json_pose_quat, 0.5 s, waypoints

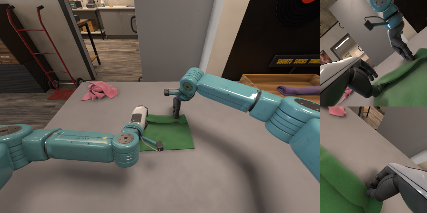R 606 -76 841, -29 9 -95, 96 3 -29, 0, tips 15 34 125, 21 47 125, 4 48 126. L 542 65 877, 54 -6 -84, -84 -4 -54, 24, tips 15 -27 125, 21 -66 126, 4 -67 125. Base. Head 0 43. Camera 185 0 1284, 73 0 -68, 0 -100 0
{"right": {"position": [0.606, -0.076, 0.841], "rotation": [0.137, -0.693, -0.704, 0.072], "gripper": 0.000, "thumb": [0.015, 0.034, 0.125], "index": [0.021, 0.047, 0.125], "middle": [0.004, 0.048, 0.126]}, "left": {"position": [0.542, 0.065, 0.877], "rotation": [0.175, -0.686, 0.670, -0.225], "gripper": 0.024, "thumb": [0.015, -0.027, 0.125], "index": [0.021, -0.066, 0.126], "middle": [0.004, -0.067, 0.125]}, "base": [0.000, 0.000, 0.000], "head": [0.000, 0.749]}

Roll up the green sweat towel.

{"right": {"position": [0.606, -0.076, 0.839], "rotation": [0.137, -0.694, -0.703, 0.072], "thumb": [0.019, 0.068, 0.109], "index": [0.018, 0.026, 0.113], "middle": [0.005, 0.036, 0.119]}, "left": {"position": [0.557, 0.067, 0.894], "rotation": [0.068, -0.709, 0.689, -0.132], "gripper": 0.026, "thumb": [0.015, -0.027, 0.124], "index": [0.021, -0.067, 0.126]}}
